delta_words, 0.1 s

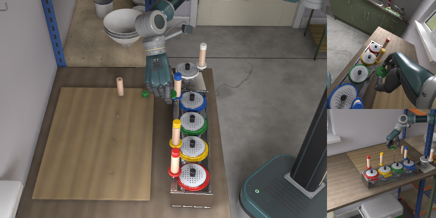R 29 846 846, 25 97 -1, -3 -1 -100, 19, tips 17 22 106, 17 70 108, 6 43 68, -10 41 60, -21 40 54. Base. Camera 1047, 1 73 68, 100 -1 0

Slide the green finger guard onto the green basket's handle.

R right 18 down 7 near 3 tipright 1 close 3t499501499i500496499m500500500r500500500l500500499 B500500500
